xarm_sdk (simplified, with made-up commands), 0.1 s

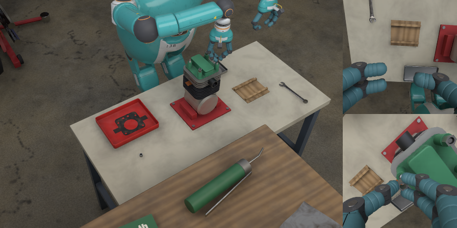R 439 -6 317, -1 0 -100, -64 -77 0, 1, tips 0 -9 145, 12 10 146, -12 8 146. L 423 248 351, 1 0 -100, -1 -100 0, 32, tips 0 25 129, 12 -24 130, -12 -24 130. Base. Camera 1367 -857 1374, -55 37 -75, 56 83 -1
right.set_servo_cartesian([438.9, -5.7, 317.0, 179.7, 0.3, -39.9])
right.set_gripper_position(7)
right.move_thumb(0.0, -9.0, 145.0)
right.move_index(11.5, 10.0, 145.9)
right.move_middle(-11.5, 8.2, 146.4)
left.set_servo_cartesian([422.7, 248.0, 350.9, 179.9, -0.5, -0.6])
left.set_gripper_position(216)
left.move_thumb(0.0, 25.4, 129.3)
left.move_index(11.5, -23.7, 130.2)
left.move_middle(-11.5, -23.8, 130.5)
base.move(0.0, 0.0, 0.0)

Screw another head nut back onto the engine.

right.set_servo_cartesian([439.4, -4.4, 312.0, 179.7, 0.3, -39.9])
right.set_gripper_position(1)
right.move_thumb(0.0, -1.9, 141.8)
right.move_index(11.5, 4.6, 143.6)
right.move_middle(-11.5, 1.7, 143.5)
left.set_servo_cartesian([422.7, 248.1, 350.8, 179.9, -0.5, -0.6])
left.set_gripper_position(214)
left.move_thumb(0.0, 25.5, 129.5)
left.move_index(11.5, -24.2, 129.9)
left.move_middle(-11.5, -23.9, 130.4)
base.move(0.0, 0.1, 0.0)
